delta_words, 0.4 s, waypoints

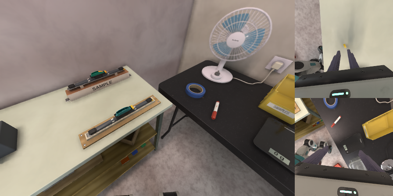R 471 139 217, 0 100 0, 100 0 5, 128. L -655 347 -55, 1 100 0, -76 1 65, 29. Base. Camera 439, 0 72 69, 100 0 0

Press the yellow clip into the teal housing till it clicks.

R right 0 L left 13 down 46 near 7 ccw 15 tipleft 1 B500500500
